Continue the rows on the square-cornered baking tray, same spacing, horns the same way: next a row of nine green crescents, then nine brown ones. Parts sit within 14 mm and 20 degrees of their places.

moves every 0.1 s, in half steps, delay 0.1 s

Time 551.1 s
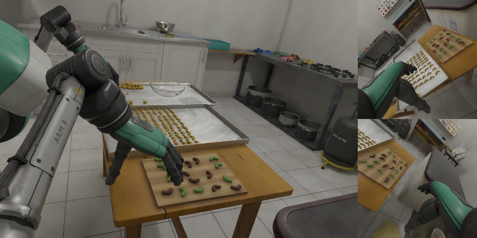C525 R493572344501600501594499533096t515488623i521606624m504606625r487607622l472604602e469556256 L441565438500600499405500467096t515512623i521394624m504394625r487393622l472396602e367565478

hold
Lm500502500
Li498500500m500519499r500511501l500502501
Li496500500m500544485r500542494l502524507
Li495500500m501555462r502564467l506554496
Lm502542456r503552448l507562468
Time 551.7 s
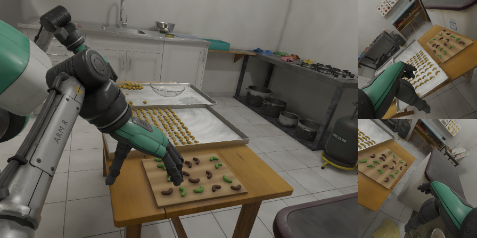C525 R493572344501600501594499533096t515488623i521606624m504606625r487607622l472604602e469556256 L441565438500600499405500467086t515512623i518395624m504427618r487422620l473410608e367565478

Li498500500m502518468r502523455l504538454
Lr501503476l502512463
Lm501501494l500499483
Lm500501496r500500497
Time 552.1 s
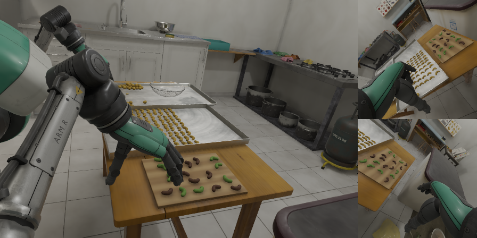C525 R493572344501600501594499533096t515488623i521606624m504606625r487607622l472604602e469556256 L441565438500600499405500467072t515512623i516395624m506456578r490460569l478461563e367565478

R498492499 L498494499r500500498
R496478499501500498500e506498506 L496480499501500498500m500500498e500486500
R494462498e507490509 L494464498e496470499
R494450498501500498500e505480510 L494450498501500498500e498456499
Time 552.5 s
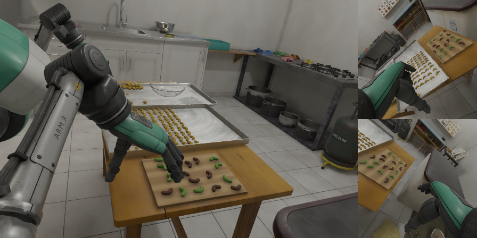C525 R493569344501600501594499533096t515488623i521606624m504606625r487607622l472604602e470556256 L441562438501600500405501467072t515512623i516394624m506457574r490460567l478461560e368564478

R494442498e504472514 L494442498e503450499
R498444499e499466510 L496444499e497450497
R500458500e492466504 L500458500e489456496
R500468500e493472502 L500468500e491462497
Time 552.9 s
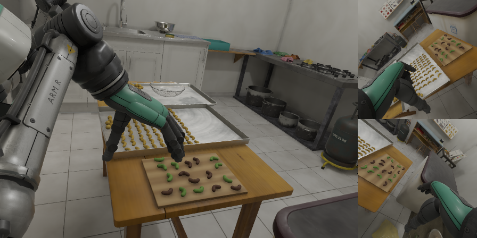C525 R492558344502600502594498533096t515488623i521606624m504606625r487607622l472604602e470551259 L440552438501600500405501467072t515512623i516394624m506456574r490460566l478461560e367554478

R500470500e491474501 L500470500e491466497
R500464500e490468503 L500462500e491460497
R500460500e489464502 L500460500e489456494
R500456500e490462505 L500456500e491454495
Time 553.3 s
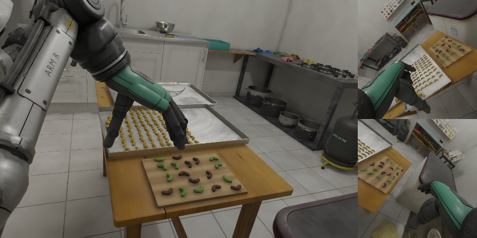C525 R492552344501600501594498533096t515488623i521606624m504606625r487607622l472604602e469544259 L440545438501600500405501467072t515512623i516394624m506456574r490460566l478461560e366546477

R502458501e490464505 L501460498e491456495
R502462501e490466505 L503460499e491456495
R502462501e490468505 L502460501e493458495
R502462501e493472508 L502462501e498462495
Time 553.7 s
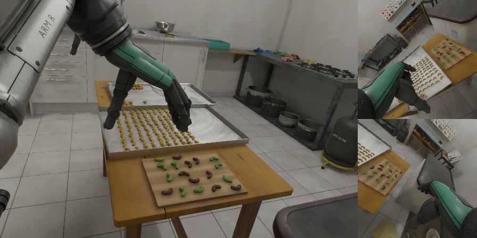C525 R493542344501600501594498533096t515488623i521606624m504606625r487607622l472604602e467537260 L441535438501600500405501467072t515512623i516394624m506456574r490460566l478461560e364537476

R502468501e494480511 L504468501499500502500e501470496
R502480501499500502500e493486508 L504480501e493472495
R504494501e495500507 L504494501e495488496
Re500506506
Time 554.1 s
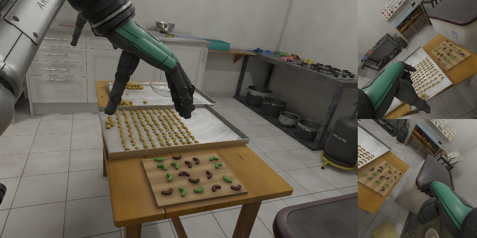C525 R493536344500600501594499533096t515488623i521606624m504606625r487607622l472604602e465533262 L441530438500600499405500468072t515512623i516394624m506456574r490460566l478461560e364530475

hold
hold
hold
hold
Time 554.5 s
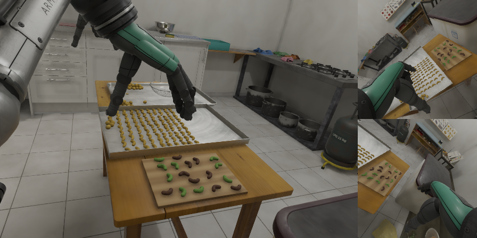C525 R494537344500600501594499533096t515488623i521606624m504606625r487607622l472604602e465534262 L442531438500600500405500468072t515512623i516394624m506456574r490460566l478461560e364530475

B500502498
B499506492
B499513484
B499520475
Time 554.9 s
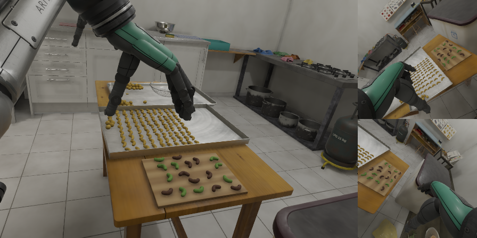C525 R493537343500600501595499532096t515488623i521606624m504606625r487607622l472604602e464533262 L442530438500600500405500469072t515512623i516394624m506456574r490460566l478461560e365530476

B499528466
B499534457
B499541449
B499546442
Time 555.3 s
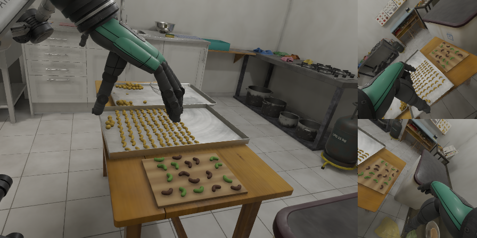C525 R489537342500600501597499524096t515488623i521606624m504606625r487607622l472604602e453533263 L446530440500600500403500477072t515512623i516394624m506456574r490460566l478461560e373530485

B499551436
B499555430
B499560425
B499563422
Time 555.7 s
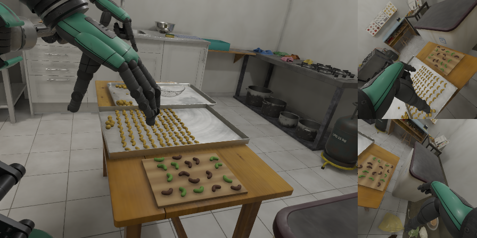C525 R480537339501600501600499506096t515488623i521606624m504606625r487607622l472604602e431533268 L456530443500600500400500494072t515512623i516394624m506456574r490460566l478461560e391530500

B500565420
B500566418
B500566417
B500565417
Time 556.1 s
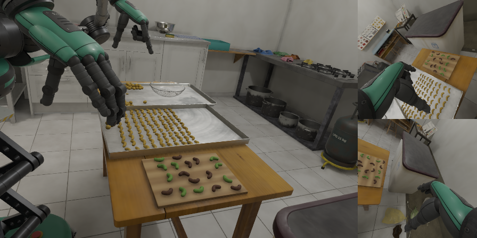C525 R467537338501600501598499481096t515488623i521606624m504606625r487607622l472604602e405533280 L470530446500600500402500520072t515512623i516394624m506456574r490460566l478461560e418530515

B500564419
B500562422
B499559426
B499556431
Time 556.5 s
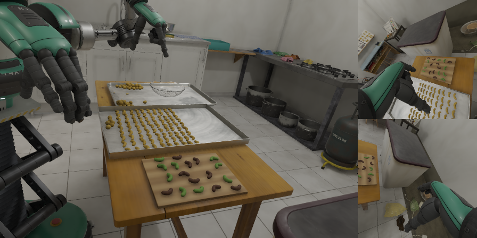C525 R456537340501600500591499460096t515488623i521606624m504606625r487607622l472604602e382533297 L483530444500600500409500541072t515512623i516394624m506456574r490460566l478461560e448530523

B499551436
B499546443
B499540450
B499534458
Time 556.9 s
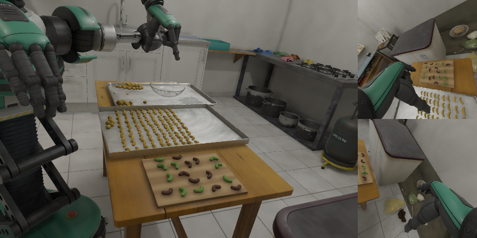C525 R448537343501600500583499444096t515488623i521606624m504606625r487607622l472604602e367533314 L492530441500600500417500556072t515512623i516394624m506456574r490460566l478461560e473530525

B499527466
B499520475
B499513484
B499506493
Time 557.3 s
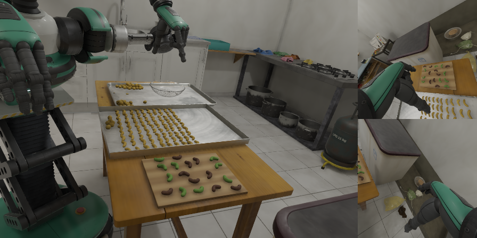C525 R444537345501600500578499437096t515488623i521606624m504606625r487607622l472604602e360533325 L497530439500600500423500564072t515512623i516394624m506456574r490460566l478461560e487530524

hold
hold
hold
hold
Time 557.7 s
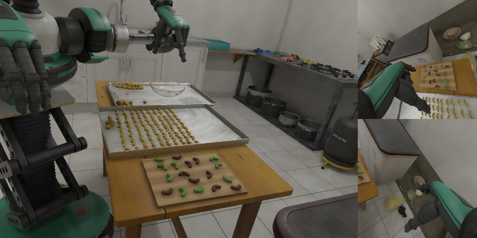C525 R444537345501600500577499437096t515488623i521606624m504606625r487607622l472604602e359533327 L497530438500600500423500564072t515512623i516394624m506456574r490460566l478461560e488530524

hold
hold
hold
L503512492500496500500t500497501i500502501
L508526484500490500500t500492501i500508501
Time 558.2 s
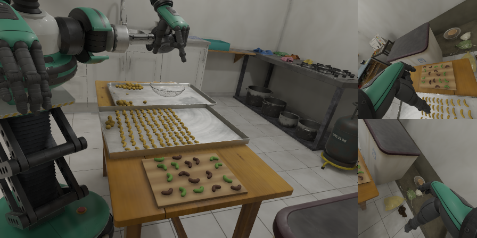C525 R444537345501600500577499437096t515488623i521606624m504606625r487607622l472604602e359533327 L497530438500600500423500564072t515512623i516394624m506456574r490460566l478461560e488530524

L512544472500484500500t500489501i500511501
L515554463500480500500t500488501i500512501
L517562457500478500500t500488500i500512500
L520566456501478498500t500488500i500513500
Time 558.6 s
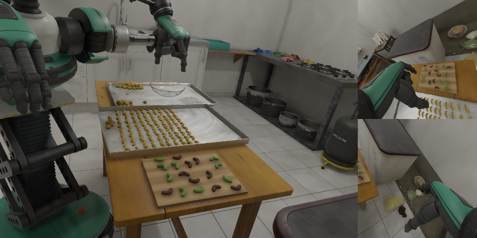C525 R444537345501600500577499437096t515488623i521606624m504606625r487607622l472604602e359533327 L499538433499600500417500556055t515501624i516406625m506456574r490460566l478461560e490533520

L520568456501476498500t500489500i500512500
L517566457500476500500t500488500i500512500
L517566457498476499500t500490500i500512500
L519566458499476497500t500491500i500512500
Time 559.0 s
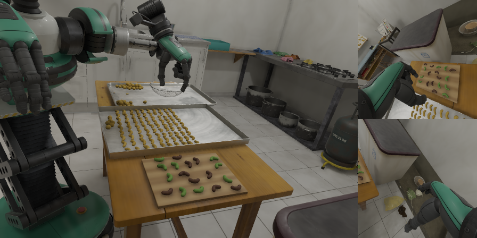C525 R444537345501600500577499437096t515488623i521606624m504606625r487607622l472604602e359533327 L503551424499600500409499542033t515487625i516421625m506456574r490460566l478461560e494538512

L520566456501476498500t500491500i500507500
L518566455500476500500t500490500i500505500
L518568455500476500500t500497499i500505499l501500499e507524451
L519568458501478498500t501485496i502519495m500500498r500500497l501500498
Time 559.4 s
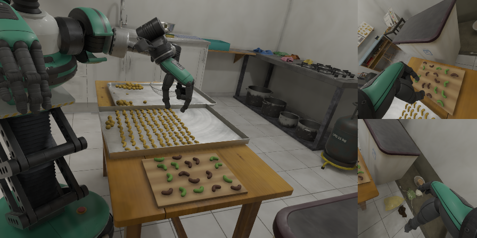C525 R444537345501600500577499437096t515488623i521606624m504606625r487607622l472604602e359533327 L508565416499600500403499526016t515476625i516432625m506457574r490460566l478461560e496544502

L519566458499478497500t500499500i500501500m499500500r500500499l501500500
L517566457499476497500t501488497i501508497m500500499r500500499l500500499
L518566455499476497500t499505502i498491503m500500501r500500501l500500501
L520566456500476500500i499494502m500500501r500500501
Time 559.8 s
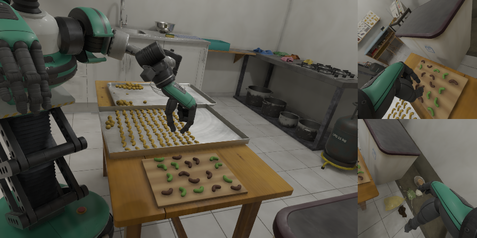C525 R444537345501600500577499437096t515488623i521606624m504606625r487607622l472604602e359533327 L512579407500600500400500510004t516468623i516441624m506456573r490460565l479461559e497550492

L519566458500476500500t499506502
L519564458500476500500e491522446
L517560459499480497500e491518448
L515554463499482497500
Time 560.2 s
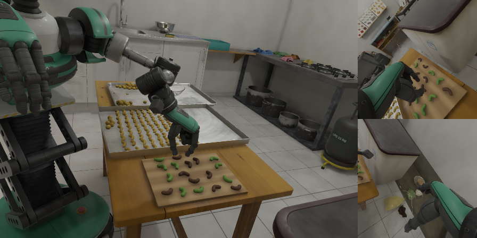C525 R444537345501600500577499437096t515488623i521606624m504606625r487607622l472604602e359533327 L516592398499600501400499492010t515471625i516436626m506456574r490460566l479461560e495555480

L513546470499486497500
L511536476500490500500
L508526484
L504518489
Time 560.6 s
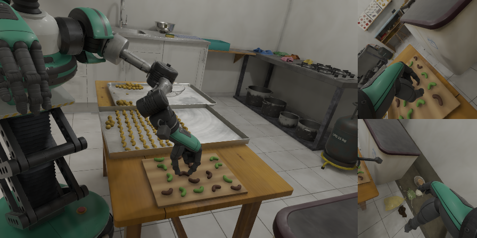C525 R444537345501600500577499437096t515488623i521606624m504606625r487607622l472604602e359533327 L519602391500600501402500482010t515472625i516435626m506456574r490460566l479461560e493559472

L502510494
L501504498
hold
hold
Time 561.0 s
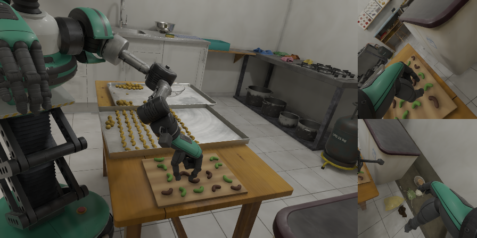C525 R444537345501600500577499437096t515488623i521606624m504606625r487607622l472604602e359533327 L520605390500600501402500481010t515472625i516435626m506456574r490460566l479461560e492560470

hold
hold
L501512496
L502526494
L503534492
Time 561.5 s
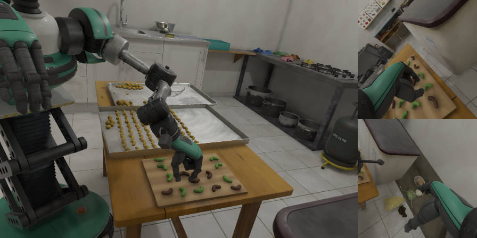C525 R444537345501600500577499437096t515488623i521606624m504606625r487607622l472604602e359533327 L520606389500600500402500481010t515472625i516435626m506456574r490460566l479461560e492560470

L505532493
L502530494
L501526498t500496500i500504500
L498520499t500494500i500506500
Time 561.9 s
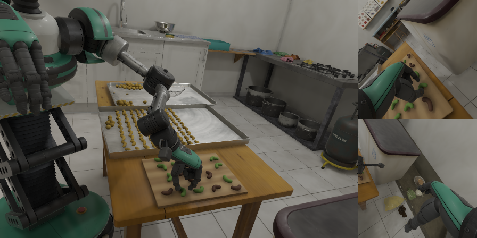C525 R444537345501600500577499437096t515488623i521606624m504606625r487607622l472604602e359533327 L521612388500600501402500481010t515472625i516435626m506456574r490460566l479461560e490562468

L499516502t500494500i500506500
L499510502t500494500i501506500
L499512502t500493499i501508499
Lt500493499i501509499
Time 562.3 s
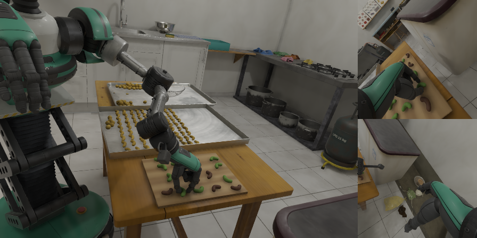C525 R443537345501600500577499437096t515488623i521606624m504606625r487607622l472604602e359533327 L521614388500600500402500481004t515467625i515439627m506456574r490460566l479461560e490563468

Lt500492499i501510499
Lt501495499i501507498
L497512501t501493497i502509496m500500497r500500497l500500498
L497510501
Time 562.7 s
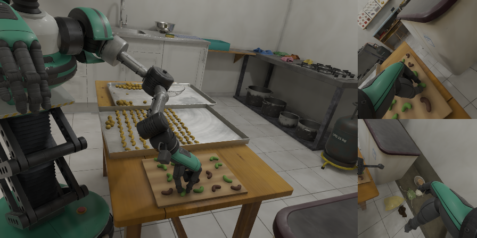C525 R444537345501600500577499437096t515488623i521606624m504606625r487607622l472604602e359533327 L521614388501600500402501481000t514464625i516443627m506456574r490460566l479461560e490564468

L497506501m500500497r500500497l501500497
L497496501t501493498m500500497r500500497l501499497
L497482501e506488500
L498472499m500500497r500499497l500500498e506484500
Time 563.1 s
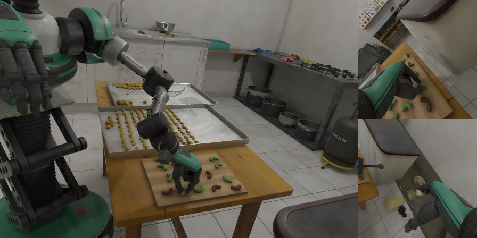C525 R444537345501600500577499437096t515488623i521606624m504606625r487607622l472604602e359534327 L521614388500600500402500481000t515464624i516443626m506456571r490460562l479461556e490564468

L500472500i501508498m500500497l500499498e504486499
L500482500
hold
hold
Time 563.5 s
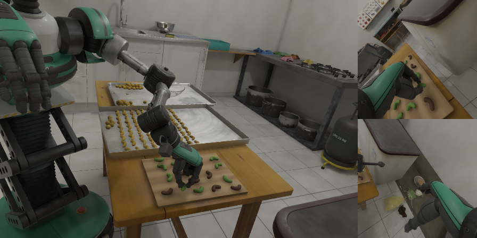C525 R444537345501600500577499437096t515488623i521606624m504606625r487607622l472604602e359533327 L521610388500600500402500481000t515464624i516444626m506456567r490459560l479459554e491561468

hold
hold
L504484514500498500500
L508470531500494500500
L519470562500492500500
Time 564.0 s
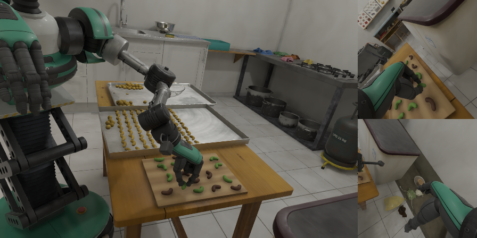C525 R444537345501600500577499437096t515488623i521606624m504606625r487607622l472604602e359533327 L521608390500600500402500480000t515464624i516444626m506456567r490459560l479459554e491561469

L526482588500488500500
L530494606500486500500e514490592
L532498609500486500500e509486594
L532500609500486500500e501484594
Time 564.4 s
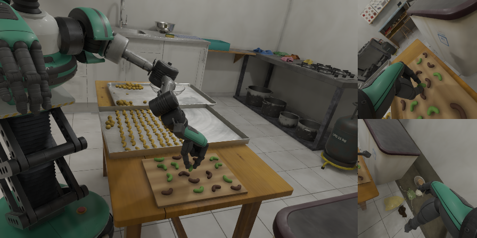C525 R444537345501600500577499437096t515488623i521606624m504606625r487607622l472604602e359533327 L526605407500600500404500473000t515464624i516444626m506456567r490459560l479459554e494559483

L532498607500486500500e496482590
L532498609502486501500e490478588
L532500609502486501500e487476585
L532498607502486501500e483470583
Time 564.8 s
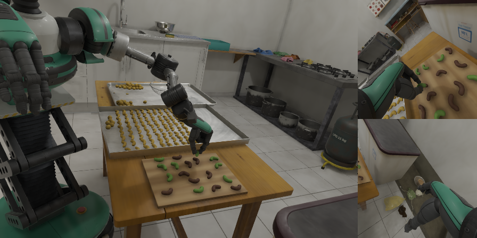C525 R444537345501600500577499437096t515488623i521606624m504606625r487607622l472604602e359534327 L532604429500600500407500463000t515464624i516444626m506456567r490459560l479459554e493556502

L532500609502486501500
L534498609500486500500
L532500609500488500500
L529508604
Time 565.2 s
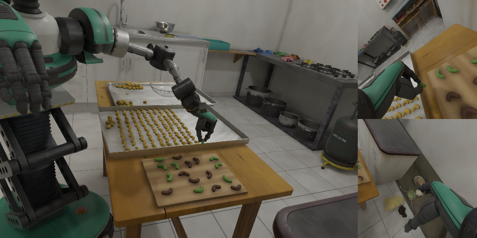C525 R444537345501600500577499437096t515488623i521606624m504606625r487607622l472604602e359533327 L538604448500600500410500455000t515464624i516444626m506456567r490459560l479459554e489549518

L526516594
L518534568502498501500
L510546537t502493498i500506498m500500499r500499499
L504546514
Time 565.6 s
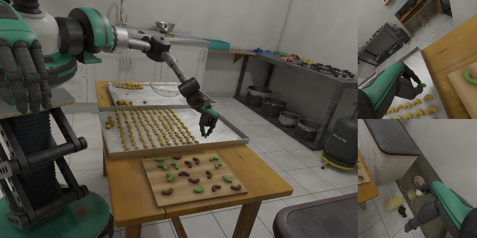C525 R444537345501600500577499437096t515488623i521606624m504606625r487607622l472604602e359533327 L543609468500600500412500452000t515464624i516444626m506456567r490459559l479459554e483542530

L501534503t502495499i501505499
L500520500t500498500i501502500m500500501r500501500
L500510500t499500500i501500500r500501501
Lt499501500i500499500
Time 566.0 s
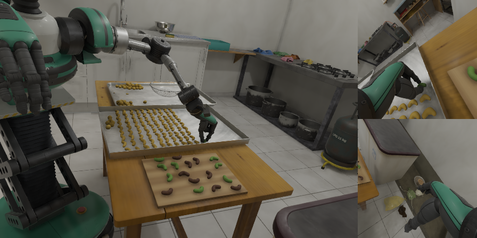C525 R444537345501600500577499437096t515488623i521606624m504606625r487607622l472604602e359533327 L544615468500600501412500452000t516465625i516443626m506456566r490459559l479459554e483544529

Lt499502499i499498499
L502500501t500503499i500497499
Lt500506499i499493499m500500501r500500501l500500501
Lt500505500i499494500m500500502r500500502
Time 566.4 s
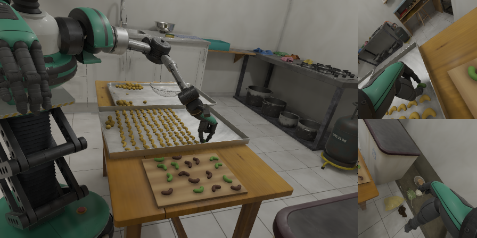C525 R444537345501600500577499437096t515488623i521606624m504606625r487607622l472604602e359533327 L544616469500600501412500452004t515468624i516441625m506456567r491459560l479459554e483544529

Lt500502500i499497500m500500502r500500504l500500503
Lt500499500m500500502r500500504l500500503
L498484499t500500501i499498500m500500502r500500504l500500502
L500460500498502499500t500501500m500500502l500500502
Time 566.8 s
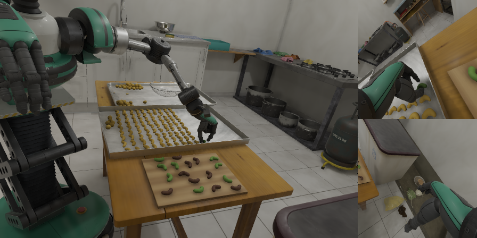C525 R444537345501600500577499437096t515488623i521606624m504606625r487607622l472604602e359533327 L544616469500600501412500452009t515471624i515436625m506456570r491459564l479459557e483544529

L502444494498508499500t500501500m500500502
L503444486500520500500m500500502l500501501
L503460480502532501500m500500502l500502502
L506480477499540502500m500500502
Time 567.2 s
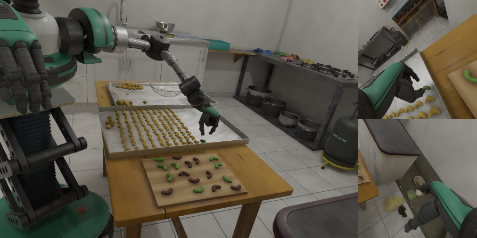C525 R444537345501600500577499437096t515488623i521606624m504606625r487607622l472604602e359533327 L544606467500600500408501460011t515472624i515434626m506456572r491459566l478460558e482541531

L507494475499542502500m500500502
L506500472500542500500
L505500474500542500500
L505500474500542500500
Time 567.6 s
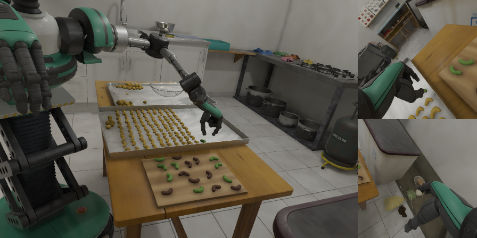C525 R444537345501600500577499437096t515488623i521606624m504606625r487607622l472604602e359533327 L546605462500600501401500489011t515471624i515434626m506456574r491459566l478461560e481539532

L505498474500542500500
L505500474498542499500
L507500475497542501500
L505500474499542502500
